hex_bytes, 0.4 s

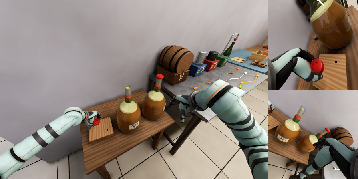R 197 345 276, 0 100 0, -17 0 99, 81, tips 13 -10 103, 18 89 104, 3 90 105. L -242 572 365, 0 100 0, -32 0 -95, 40, tips 12 -12 104, 19 -65 105, 4 -64 105. Base. Camera 1386, 1 63 78, 100 -2 0

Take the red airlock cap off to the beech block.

80080080080080080000080080080080080080080080080074F897C03800800800B1B800800800800800800800800800800800800
